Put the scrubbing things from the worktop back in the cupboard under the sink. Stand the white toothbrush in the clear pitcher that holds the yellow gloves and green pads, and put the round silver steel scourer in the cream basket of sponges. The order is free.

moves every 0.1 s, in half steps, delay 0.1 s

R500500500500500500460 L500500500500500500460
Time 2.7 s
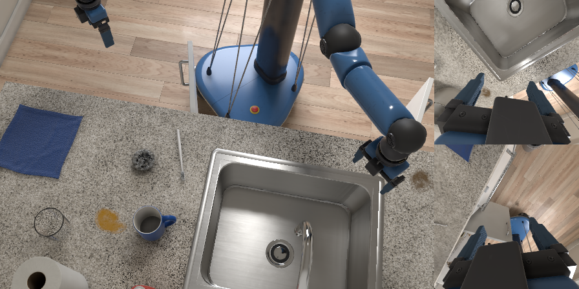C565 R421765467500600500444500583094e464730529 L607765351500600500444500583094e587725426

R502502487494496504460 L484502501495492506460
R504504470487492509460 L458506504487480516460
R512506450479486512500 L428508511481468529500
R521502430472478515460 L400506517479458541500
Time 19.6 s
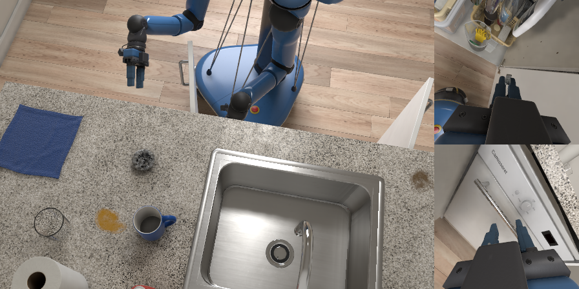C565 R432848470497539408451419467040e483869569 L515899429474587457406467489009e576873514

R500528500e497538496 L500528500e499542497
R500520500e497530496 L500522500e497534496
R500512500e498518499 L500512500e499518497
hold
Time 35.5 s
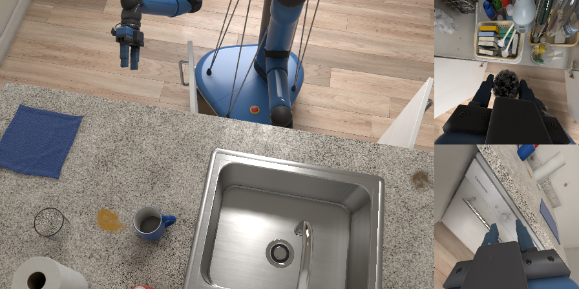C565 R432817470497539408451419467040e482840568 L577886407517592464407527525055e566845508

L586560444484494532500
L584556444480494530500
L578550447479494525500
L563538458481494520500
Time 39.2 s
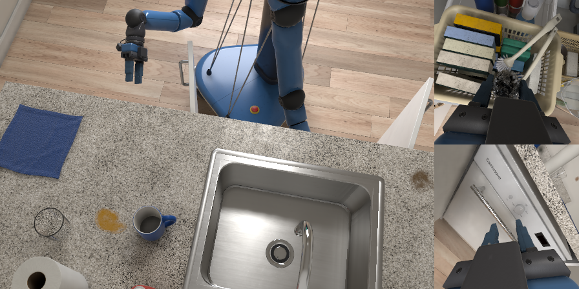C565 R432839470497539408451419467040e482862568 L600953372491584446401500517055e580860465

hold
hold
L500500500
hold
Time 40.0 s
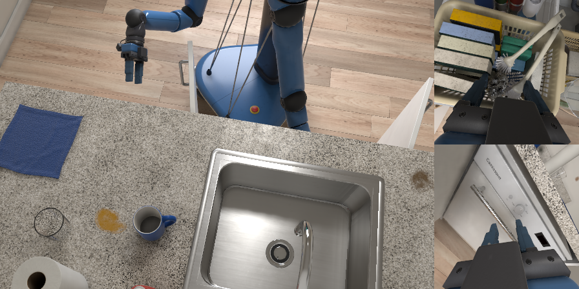C565 R432839470497539408451419467040e482862568 L600955371491584446401500517078e581859463

L504448524
R501498503 L507432539
L511424559
L514422574
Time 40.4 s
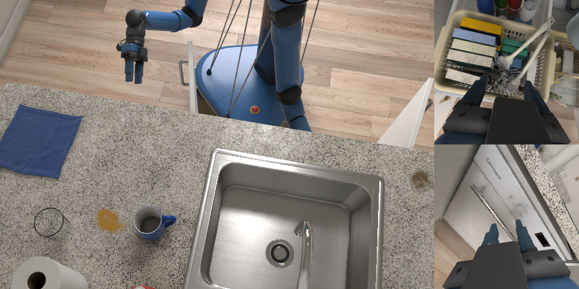C565 R432839470497539408451419467040e482862568 L601944376490584447402500518078e577864475

R500500500 L516430584
L516442584
L514458570
L511472550
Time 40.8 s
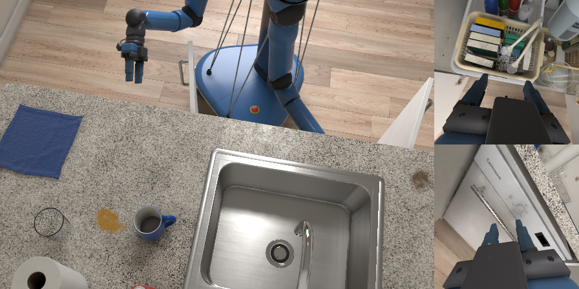C565 R432839470497539408451419467040e482862568 L605929394490584447402500518078e570868493

L504486527
hold
hold
hold
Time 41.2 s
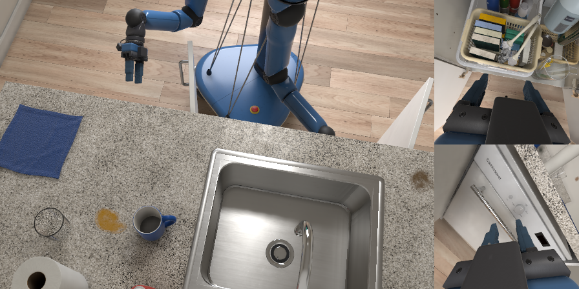C565 R432839470497539408451419467040e482862568 L606925401490584447402500518078e567868498

hold
hold
hold
hold
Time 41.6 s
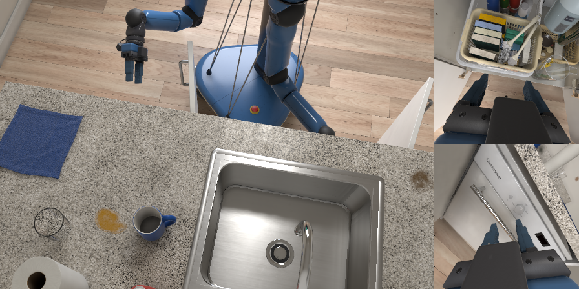C565 R432839470497539408451419467040e482862568 L606925401490584447402500518078e567868498

hold
hold
hold
hold
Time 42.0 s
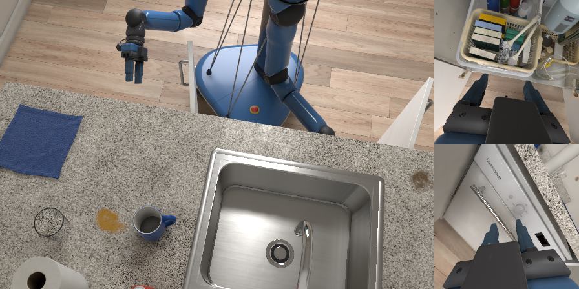C565 R432839470497539408451419467040e482862568 L606925401490584447402500518078e567868498

done
